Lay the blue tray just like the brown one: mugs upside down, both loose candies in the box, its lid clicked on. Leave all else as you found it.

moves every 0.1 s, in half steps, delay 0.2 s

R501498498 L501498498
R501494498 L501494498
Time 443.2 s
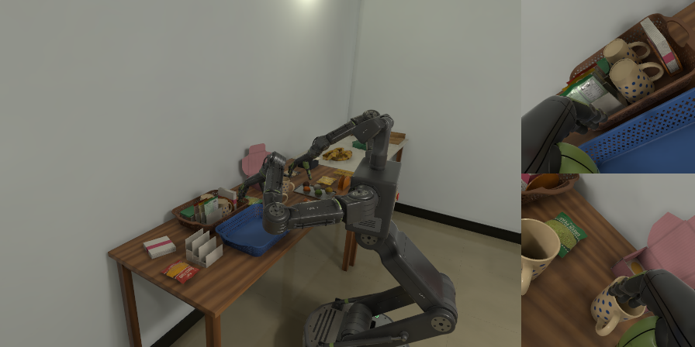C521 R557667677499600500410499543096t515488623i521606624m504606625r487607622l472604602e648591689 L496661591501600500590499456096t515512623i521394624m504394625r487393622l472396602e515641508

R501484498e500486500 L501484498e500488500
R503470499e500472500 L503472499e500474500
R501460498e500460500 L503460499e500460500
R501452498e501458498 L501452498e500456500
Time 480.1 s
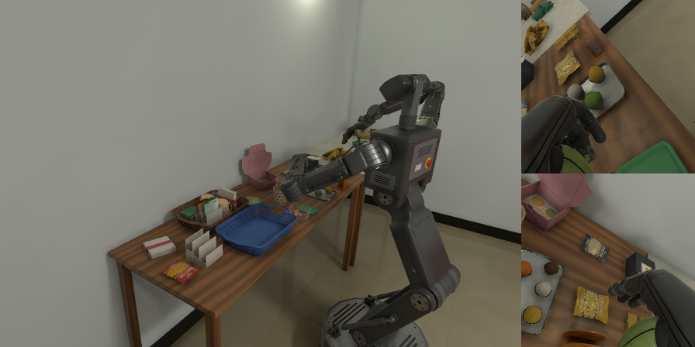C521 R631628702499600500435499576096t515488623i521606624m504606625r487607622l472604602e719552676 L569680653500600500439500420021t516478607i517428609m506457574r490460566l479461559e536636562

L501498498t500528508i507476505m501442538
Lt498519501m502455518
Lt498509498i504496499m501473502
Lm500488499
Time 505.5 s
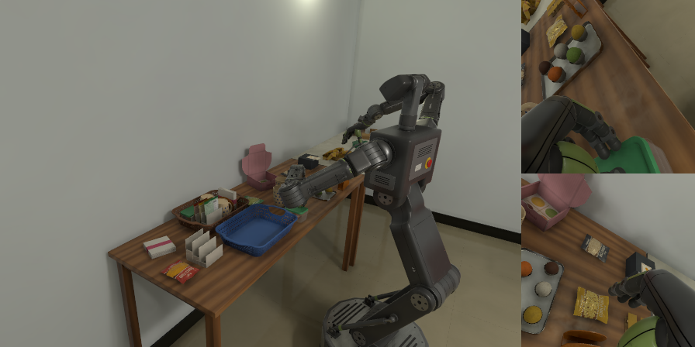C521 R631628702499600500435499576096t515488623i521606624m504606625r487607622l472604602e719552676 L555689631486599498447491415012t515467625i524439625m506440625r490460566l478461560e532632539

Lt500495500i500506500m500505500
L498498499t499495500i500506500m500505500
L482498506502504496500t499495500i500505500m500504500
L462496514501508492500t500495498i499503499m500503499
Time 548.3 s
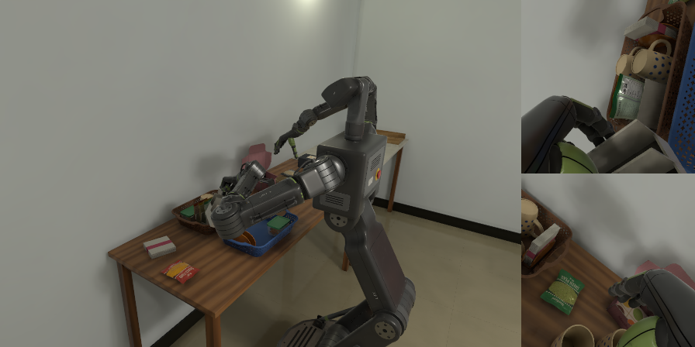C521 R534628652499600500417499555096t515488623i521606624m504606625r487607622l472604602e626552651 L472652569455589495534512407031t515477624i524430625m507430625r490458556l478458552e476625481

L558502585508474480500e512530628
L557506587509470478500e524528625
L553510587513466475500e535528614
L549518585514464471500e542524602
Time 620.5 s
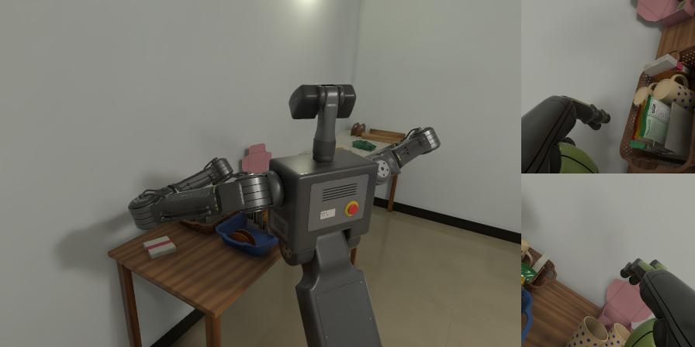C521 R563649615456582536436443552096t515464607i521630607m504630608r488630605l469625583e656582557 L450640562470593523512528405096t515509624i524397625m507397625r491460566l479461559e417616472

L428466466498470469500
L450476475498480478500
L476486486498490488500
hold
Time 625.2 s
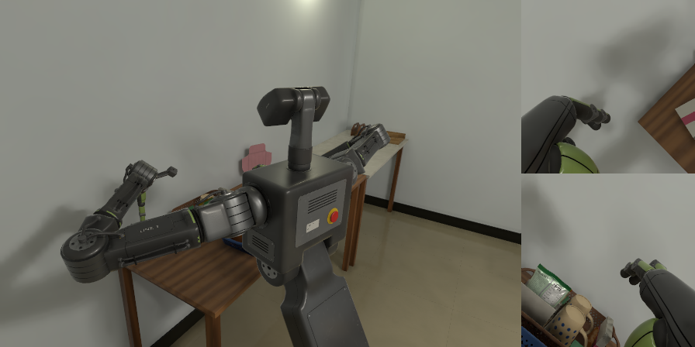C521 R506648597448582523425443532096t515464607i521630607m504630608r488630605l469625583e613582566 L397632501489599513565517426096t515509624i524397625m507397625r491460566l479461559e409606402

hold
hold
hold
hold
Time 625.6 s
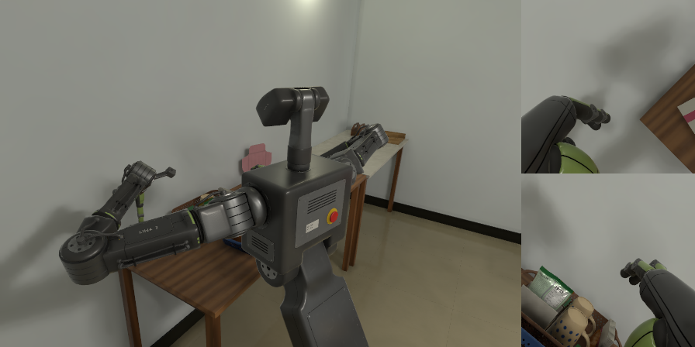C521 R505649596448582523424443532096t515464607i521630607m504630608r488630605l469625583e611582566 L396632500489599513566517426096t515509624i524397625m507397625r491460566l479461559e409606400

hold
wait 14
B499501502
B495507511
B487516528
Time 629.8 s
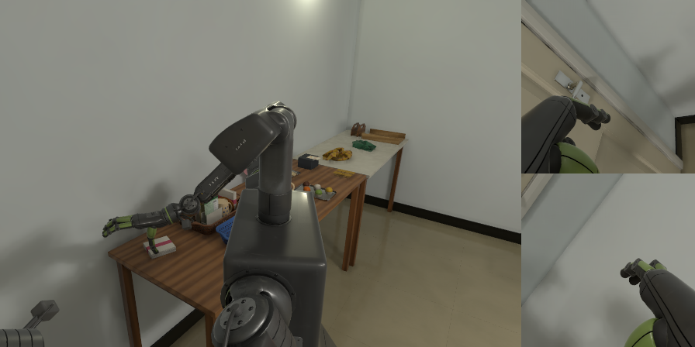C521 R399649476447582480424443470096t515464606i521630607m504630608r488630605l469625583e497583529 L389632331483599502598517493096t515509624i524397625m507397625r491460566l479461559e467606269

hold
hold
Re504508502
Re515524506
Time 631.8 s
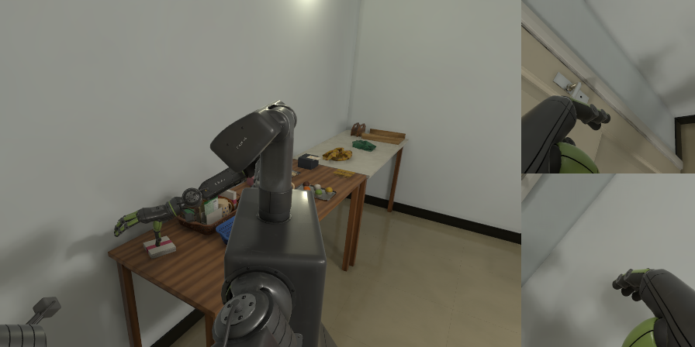C521 R400652491450586486421449465096t515477617i521615619m504616620r488616617l472613596e507593531 L389632331483599501598517493096t515509624i524397625m507397625r491460566l479461559e467606269

R502502531506498496500t501501501i500500499m500500499e508510501
R504508564515496491500t501500500i500501500m500501500e506500500
R505516593522496488500t500501500e504498502
R504522606525496487500t499500500m500500501e499502502
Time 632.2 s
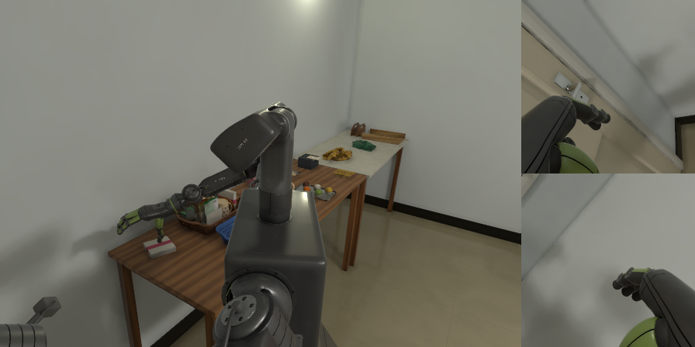C521 R400653501455589491420455460096t516479618i521615618m504615619r488616617l472613596e510595531 L389631331483599501598517493096t515509624i524397625m507397625r491460566l479461559e467607269

R504526606525496487500e490508502
R503536603525496487500
R502544598525496487500
R505554593525496487500 L503498499
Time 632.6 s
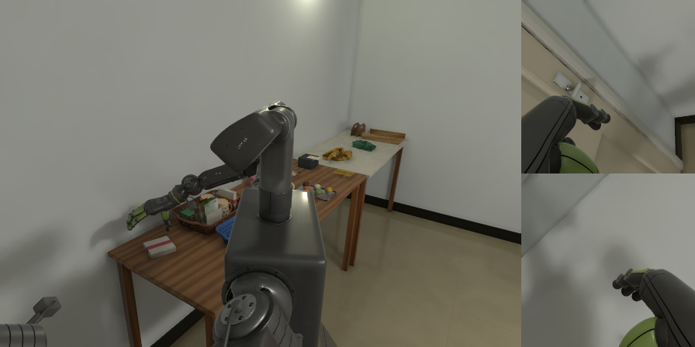C521 R401660524464593506418471451096t515479618i521615619m504616620r488616617l472613596e508597531 L389632331483599501598517493096t515509624i524397625m507397625r491460566l479461559e467606269

R504562588526494485500
R502570579528494484500
R501574565528496485500e459532494
R502564542519498491500
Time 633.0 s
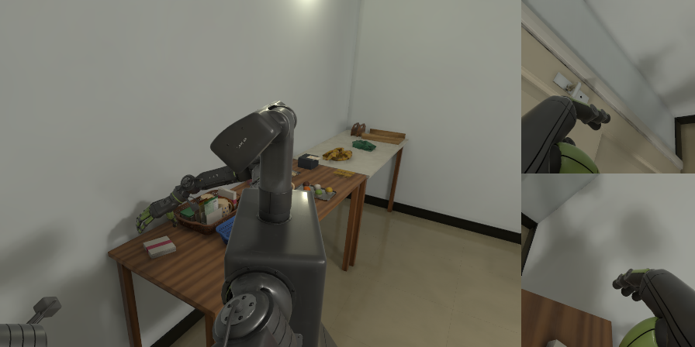C521 R402674544474594522418491444096t515479618i521615619m504615620r488616617l472613596e500605530 L389632331483599501598517493096t515509624i524397625m507397625r491460566l479461559e467606269

R502544522510498496500
R503524508
hold
R503496497
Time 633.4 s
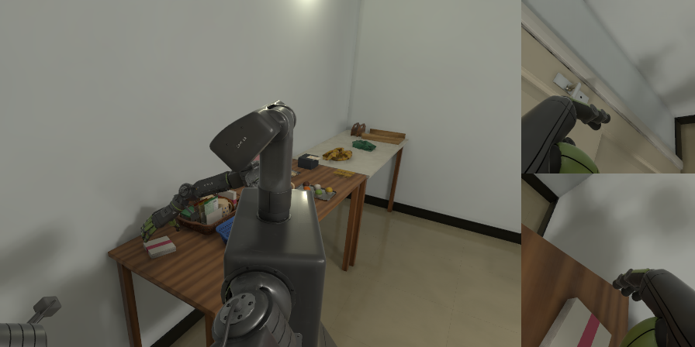C521 R402685551479593530418500442096t515479618i521615619m504615620r488616617l472613596e496609529 L389632332483599501598517493096t515509624i524397625m507397625r491460566l479461559e467606269

hold
hold
R494520500500502500500
R489544500
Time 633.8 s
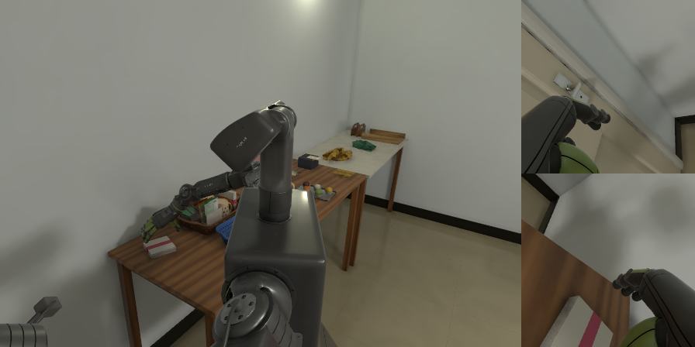C521 R402685551478593530418500442096t515479618i521615619m504615620r488616617l472613596e495609529 L389631331483599501598517493096t515509624i524397625m507397625r491460566l479461559e467606269

R492560499
R496560498
R501554498502500501500
R503544499
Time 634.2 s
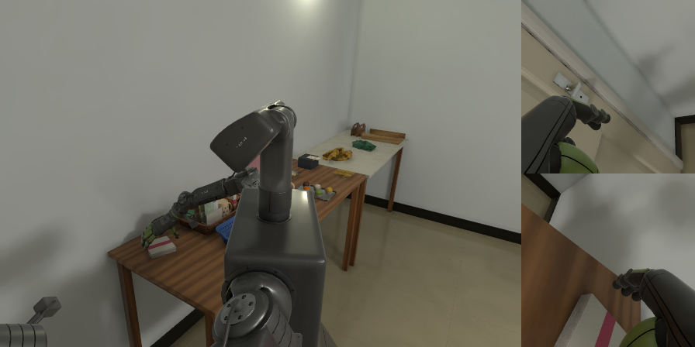C521 R400696551479593530418500443096t515479618i521615619m504615620r488616617l472613596e490616527 L389632331483599501598517493096t515509624i524397625m507397625r491460566l479461559e467606269

R503532499
R501522498
R501510498
hold
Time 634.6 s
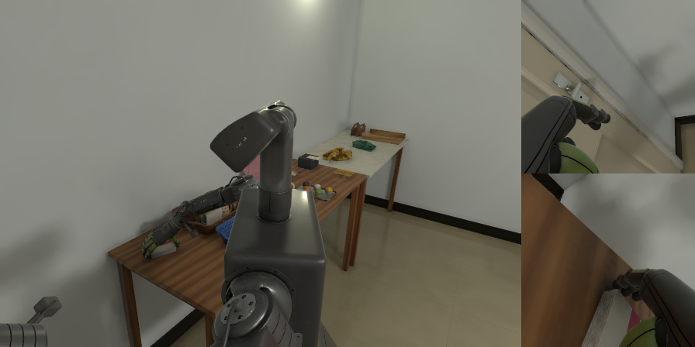C521 R400704551479593531418500443096t515479618i521615619m504615620r488616617l472613596e488621525 L389631331483599501598517493096t515509624i524397625m507397625r491460566l479461559e467606269

hold
Ri501499500
R503498499
R503488499
R502480501i501498501
R500482500i500499501
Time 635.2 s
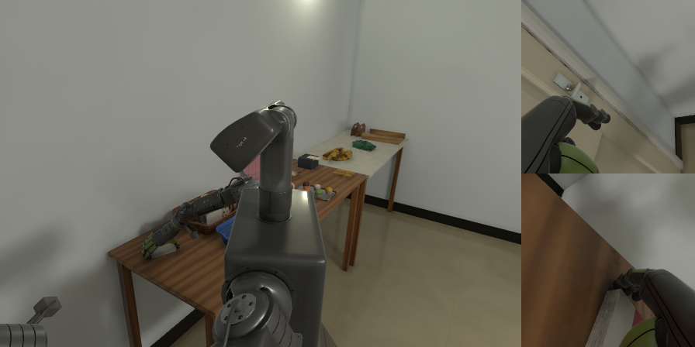C521 R400705551478593531418500443096t515479618i521615618m504615620r488616617l472613596e488622525 L389632331483599501598517493096t515509624i524397625m507397625r491460566l479461559e467606269

hold
Ri500501500
Rt500505502i500494503m500495503r500494503l500495503
hold
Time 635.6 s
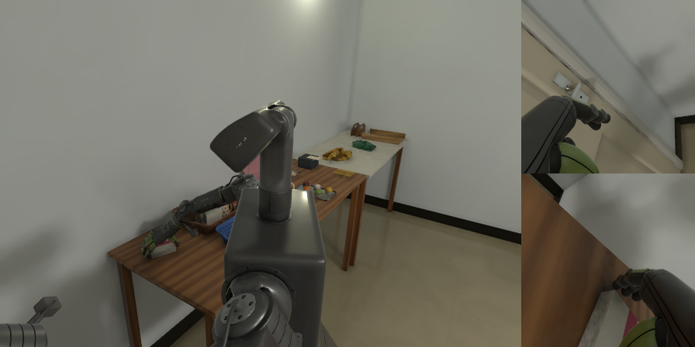C521 R400702551479593531418500443096t515479618i521614619m504615620r488616617l472613596e488620525 L389632331483599501598517493096t515509624i524397625m507397625r491460566l479461559e467606269

Ri500494503m500494503r500494503l500496503
Ri500496503m500494503r499495503l500495504
Rt500502502i500497502m500495502r499496502
Ri500496502m500495501r500495501l500495503
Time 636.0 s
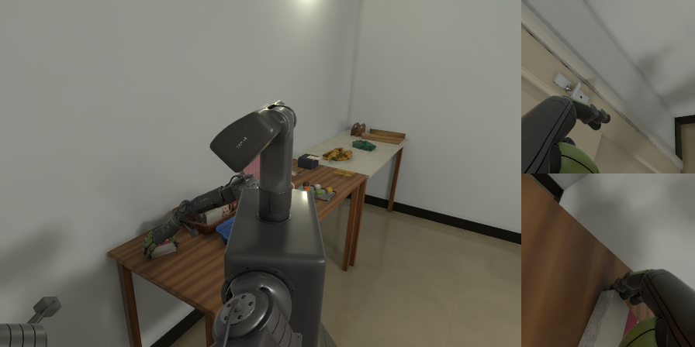C521 R400702551479593531418500443096t515483620i521608623m504609624r488609620l472608600e488620525 L389632331483599501598517493096t515509624i524397625m507397625r491460566l479461559e467606269

Rt500503502i500499500m500495500r500495500l500496502
Rt501499499m500494500r500495500
Ri500501500m500494501r500494500l501500500
Rt500503501m500499501r500497500l500499501
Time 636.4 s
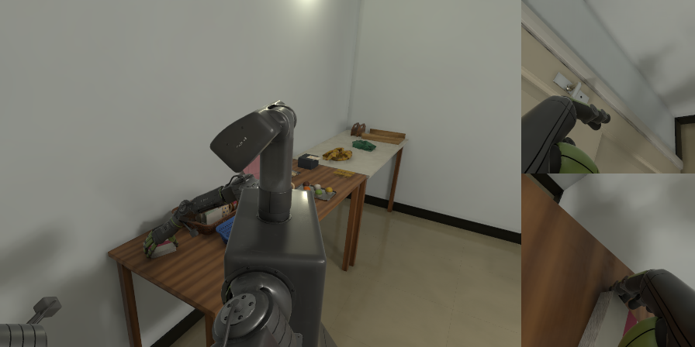C521 R400702551479593531418500443096t515484621i521607623m504603625r487603621l472601604e488620525 L389632331483599501598517493096t515509624i524397625m507397625r491460566l479461559e467606269

Rt499511504i500497501m500500501l500498501
Rt499517505i500494502m500499500
Rt501517505i500493502m500495500r500498501
Rm500493500r500496501
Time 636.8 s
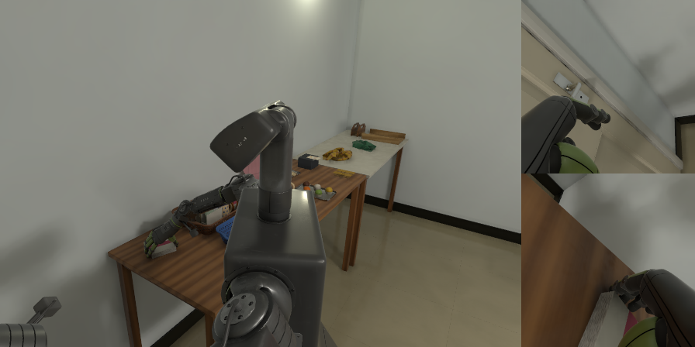C521 R400702551479593531418500443096t514486622i521606624m504603626r487601621l472599605e489620526 L389631331483599501598517493096t515509624i524397625m507397625r491460566l479461559e467606269

Rt501512503r500495501
hold
hold
R501486498 L509504525
R501468498 L517512553502502501500
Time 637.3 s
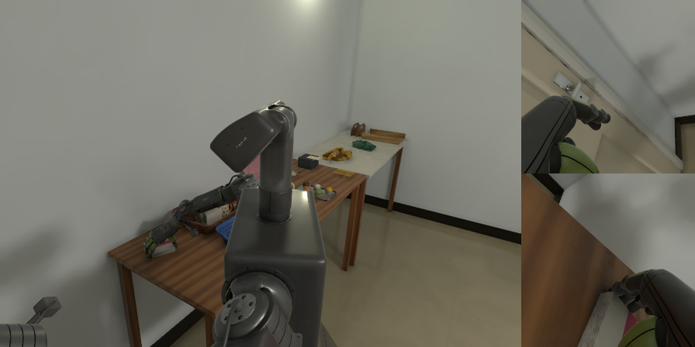C521 R400702551479593531418501443096t515488623i521604624m504601625r487599622l472599605e488620525 L389632331483599501598517493096t515509624i524397625m507397625r491460566l479461559e467606269

R502446501t500516504i500490503m500488500r500496500l500495503 L524520577504504500500
R502428496497502501500 L529524592507504499500
R501414481486506498500 L532524600509504499500
R501408461471512497500i500493502m500491500r501497500 L532524600512506498500
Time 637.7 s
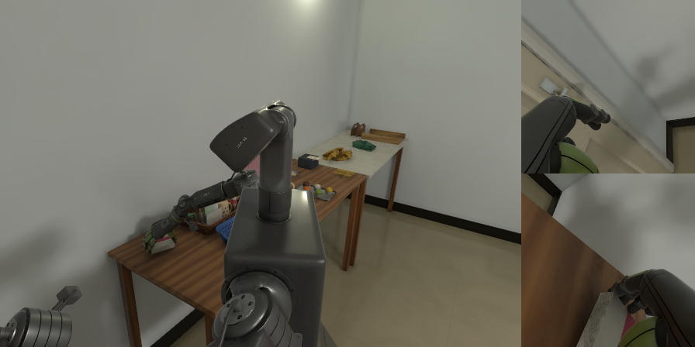C521 R400695551479593531418500443096t515489623i521603625m504599626r487597622l472597606e490616527 L392635344483599504598517492096t515509624i524397625m507397625r491460566l479461559e461610272

R500416444459520494500 L531526597512506498500e439534557
R500428433451524493500 L531526597509504499500
R500440422447524493500t499516504m500493500r500497500 L531524597509504499500
R499444413446524495500 L530524599510506498500
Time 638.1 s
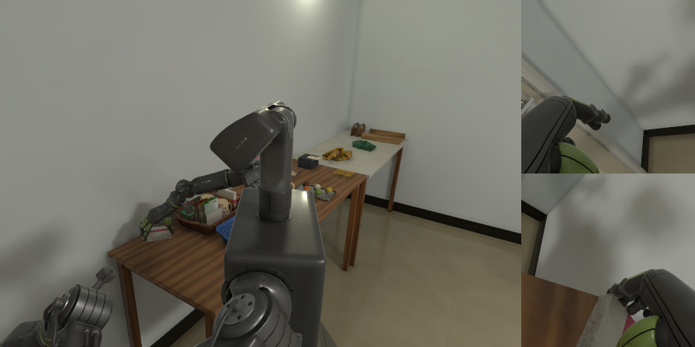C521 R400676539485599506411489456095t516489623i521602625m504597626r488596621l472594607e496607530 L400641369484598512598517489096t515509624i524397625m507397625r491460566l479461559e444620287

R500450407447524493500 L530526599510506498500
R502452406447524493500r500497501 L531526597509506499500
R501456403448524494500 L531524597509504499500e466532588
R504460402449524492500 L529524597509504499500
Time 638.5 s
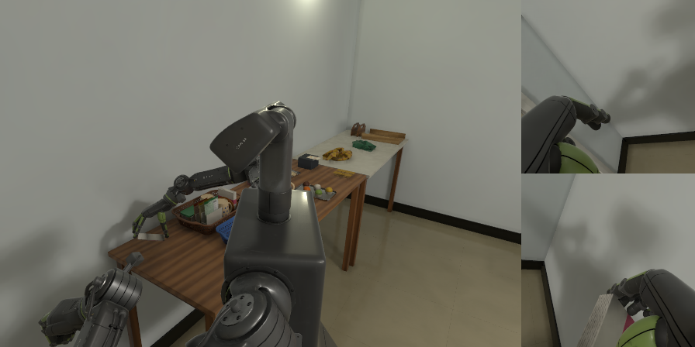C521 R400666521487596474405481476095t515489623i521602625m504597626r487595621l472594607e499604530 L405646389486597518598516486096t515509624i524397625m507397625r491460566l479461559e436627301

R503464399449524492500 L530524599511506500500
R503468399447526493500 L530526599512506498500
R503470404447526493500t499514503m500492500r501498500 L530524599512506498500e494528586
R503474410447524493500 L531526597512506498500e499522582
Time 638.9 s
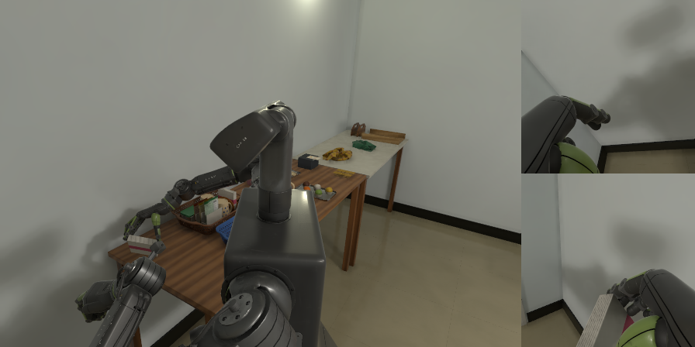C521 R400657496483578439402482504095t515490624i521602625m504597626r487594622l472594607e503602531 L413653414488596527597517484096t515509624i524397625m507397625r491460566l479461559e430637325

R504478422450522495500 L529522588512506498500
R504482432455520494500 L525520580512506498500
R502486442461518495500 L521518569511506500500
R501490451467516497500 L517514557509504499500
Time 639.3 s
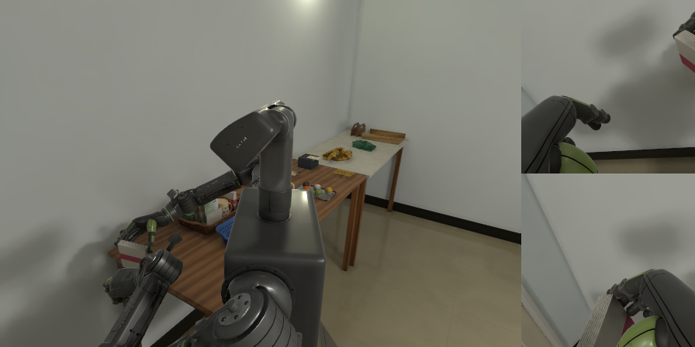C521 R400652479474552418404493526094t515490624i521602626m504597626r488594622l472594607e503602531 L419658434491593534597516481096t515509624i524397625m507397625r491460566l479461559e431642340

R504492465477512497500 L513508536
R504496484490506498500 L507502514502502501500
R502496494 L504498502502502501500
hold
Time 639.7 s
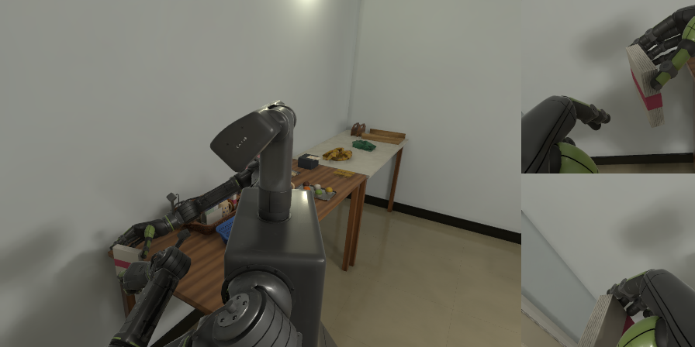C521 R400650472468538413406500535094t515489624i521601626m504597626r488594622l472594607e503606530 L421660443492592538596517479096t515509624i524397625m507397625r491460566l479461559e433644347

hold
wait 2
R503496497 L501496498
hold
R504498495
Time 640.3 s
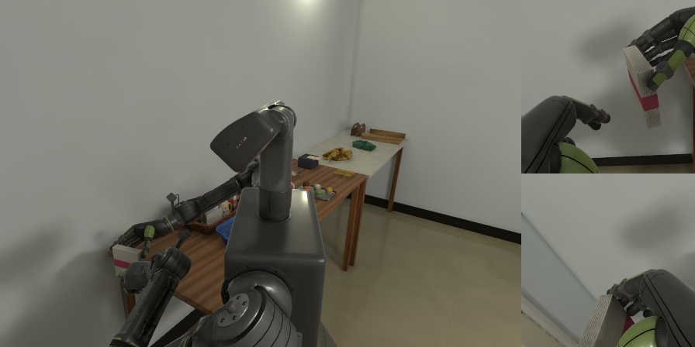C521 R399650472468538413406500535094t515489624i521601626m504597626r488594622l472594607e503606530 L421660443492592539596517479096t515509624i524397625m507397625r491460566l479461559e433644347

L502498496
R503498497
B500499500
B497495498
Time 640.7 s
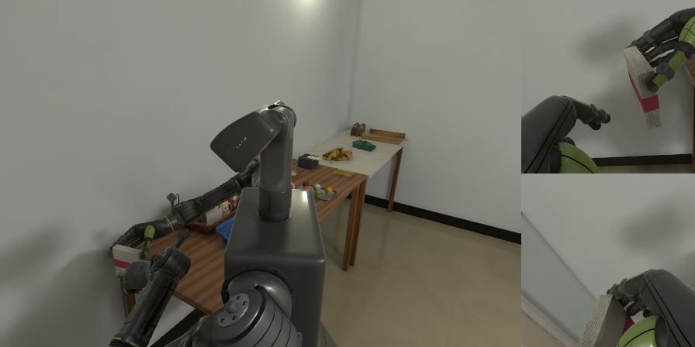C521 R400650471468538413406500535094t515489624i521601626m504597626r488594622l472594607e504606530 L421660443492592539596517479096t515509624i524397625m507397625r491460566l479461559e433644347

B492488494
Rt500514503i499495501r499498500 B487480490
B482472487
B477464483
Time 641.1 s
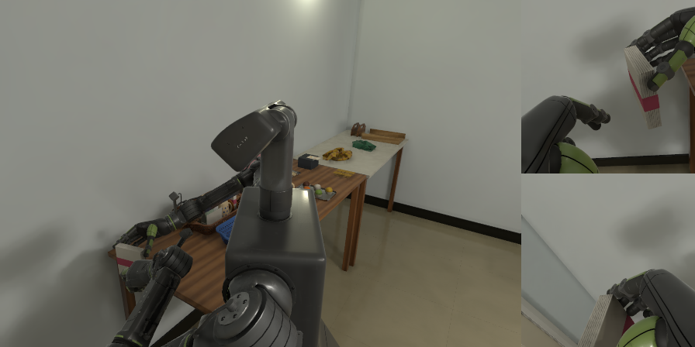C521 R403650477467538414407500536094t515489624i521601626m504597626r488594622l472594607e509606535 L425660448493592539596517477096t515509624i524397625m507397625r491460566l479461559e436644353

B472458480
Rt500514503r501497501 B469453477
B466449476
B464446474
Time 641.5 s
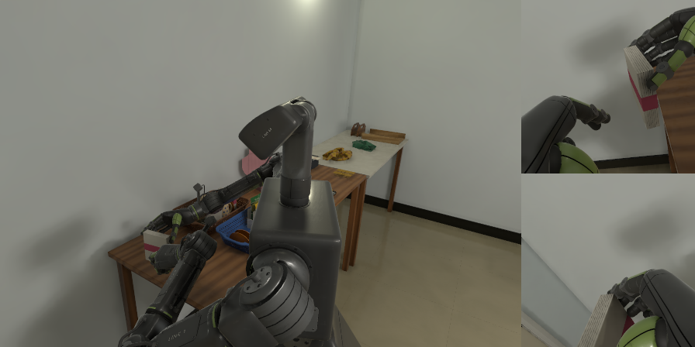C521 R419650496462538415409500541094t515490624i520601626m504597626r487593622l472594607e523606546 L439660467495592539595517473096t515509624i524397625m507397625r491460566l479461559e443644367

Rr500499500 B463444473
B463444473
B464446474
B465448475
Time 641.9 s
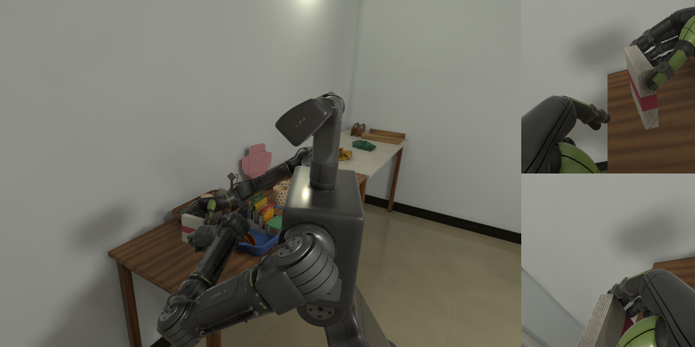C521 R448650529455538419413500549094t515490624i520601626m504597626r487592622l472594607e560606571 L465660498498592539592517464096t515509624i524397625m507397625r491460566l479461559e462644401

B468451477
B471456479
B475462482
R500498496 B479468485
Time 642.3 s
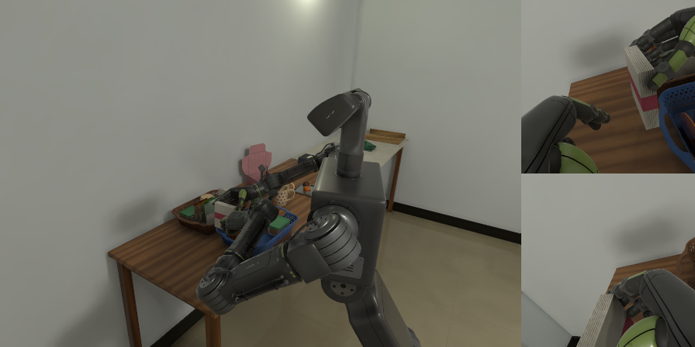C521 R474650553449538423416500555094t515490624i520601626m504597626r487592622l472594607e588606587 L489660521501592539589517458096t515509624i524397625m507397625r491460566l479461559e478644424

B484475488
B489483492
B495492496
Rt498514503i501496501
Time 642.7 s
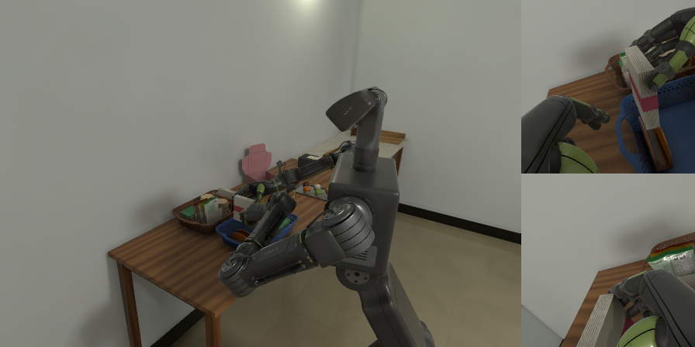C521 R488650565446538424418500558094t515490624i520601626m504597626r487592622l472594607e603606595 L502660532502592539588517455096t515509624i524397625m507397625r491460566l479461559e488644435

hold
hold
hold
hold
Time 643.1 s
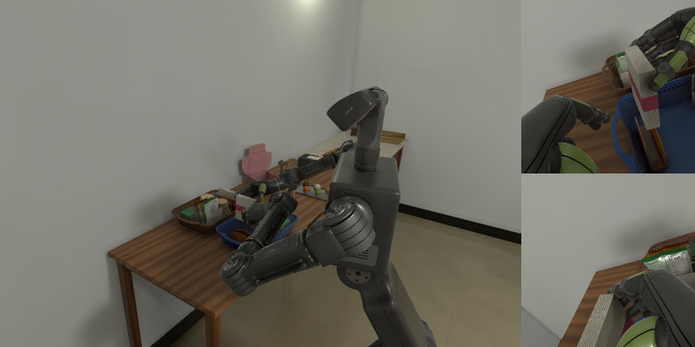C521 R488650565446538425418500558094t514490624i521601626m504597626r487592622l472594607e604606595 L501660532503592539588517455096t515509624i524397625m507397625r491460566l479461559e488644436

hold
hold
hold
Rt501514503
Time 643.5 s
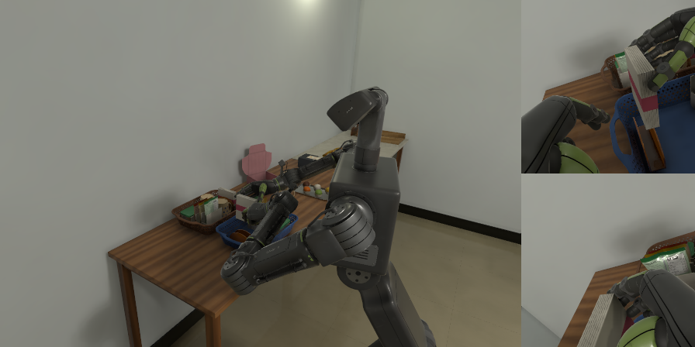C521 R489650566446538425418500558094t514490624i521601626m504597626r487592622l472594607e604606595 L502660533502592539587517455096t515509624i524397625m507397625r491460566l479461559e488644436

hold
R498512495 L495498491
R491534490 L485498483
R488544486 L485498485
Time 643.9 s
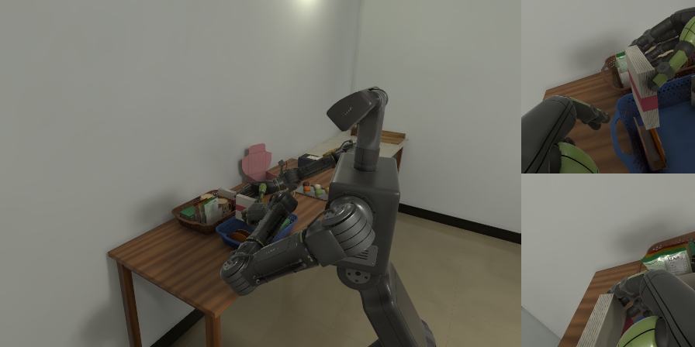C521 R488651565446538425418500558094t515490624i521601625m504597626r487592622l472594607e604607595 L501660532502592539587517455096t515509624i524397625m507397625r491460566l479461559e488644436

R490542487
R493528491500500500500
R500510496
hold
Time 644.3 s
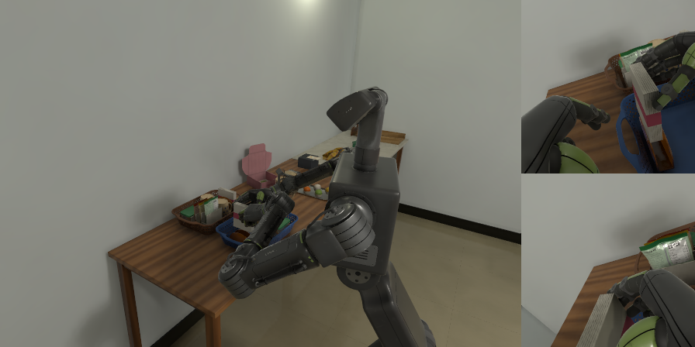C521 R485660563446538424418500558094t515490624i521601625m504597626r487592622l472594607e601615594 L499660530502592539587517455096t515509624i524397625m507397625r491460566l479461559e487644433

L502498496
hold
hold
hold
R499496497
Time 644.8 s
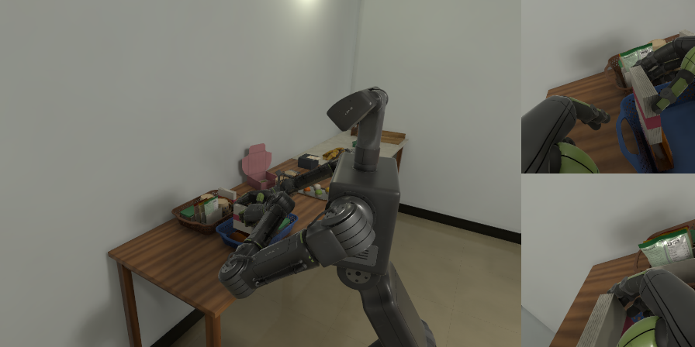C521 R486660563446538424418500558094t515490624i521601625m504597626r487592622l472594607e601615594 L499660530502592539587517455096t515509624i524397625m507397625r491460566l479461559e487644433

hold
R502498496
hold
hold
R495500502506498496500
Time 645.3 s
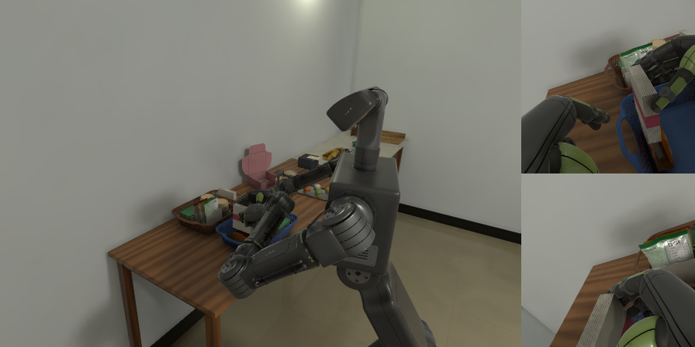C521 R485660563446538424418500558094t515490624i521601625m504597626r487592622l472594607e601615594 L499660530502592539587517455096t515509624i524397625m507397625r491460566l479461559e487644433

R492504510512498492500
R494506510
R499512502
R502516496
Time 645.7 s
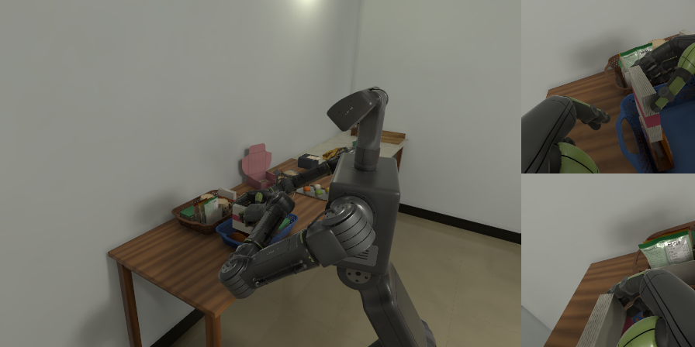C521 R484661565448543426418500557094t515490624i521601625m504597626r487592622l472594607e598613596 L499660530502592539587517455096t515509624i524397625m507397625r491460566l479461559e487644433

R503514497
R503514497
R502512496
R500506496t499514503m500491500r501499500
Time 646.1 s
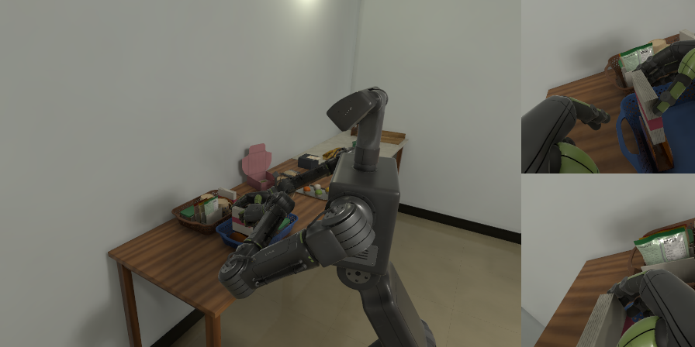C521 R484664565449543426418500557094t515490624i521601625m504597626r487592622l472594607e598615595 L499660530502592539587517455096t515509624i524397625m507397625r491460566l479461559e487644433

hold
R501498498
hold
R503500497
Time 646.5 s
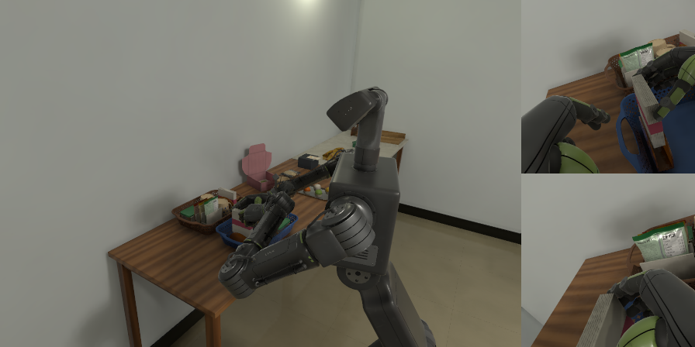C521 R484666565449543426418500557094t515490624i521601625m504597626r487592622l472594607e597616595 L499660530502592539587517455096t515509624i524397625m507397625r491460566l479461559e487644433

R503512497
R502526496
R502538496
R501540498
R501538498
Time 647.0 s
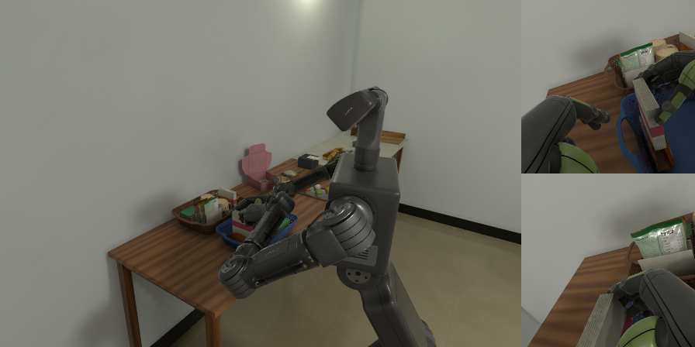C521 R484670565449543426418500557094t515490624i521601625m504597626r487592622l472594607e597620594 L499660530502592539587517455096t515509624i524397625m507397625r491460566l479461559e487644433

R502536496
R502528496
R502520496
R501508498
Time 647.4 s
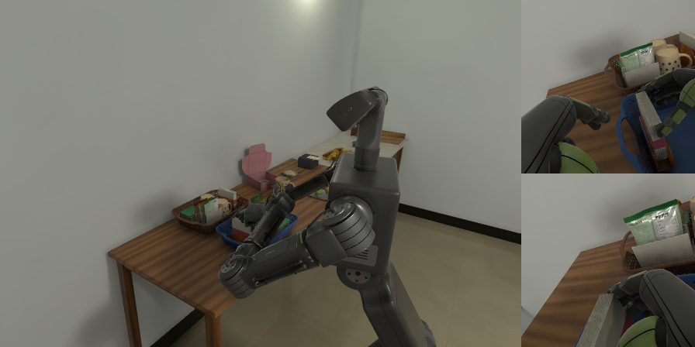C521 R484678565449543426418500557094t515490624i521601625m504597626r487592622l472594607e596625592 L499660530502592539587517455096t515509624i524397625m507397625r491460566l479461559e487644433

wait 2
Rt499510502i500497501m500494500
Rt500503501i500499500m500498500
Rt500499500i500501500m500501500r500501500l500501500
Rt500497499i500503499m500503500r500504500l500503499
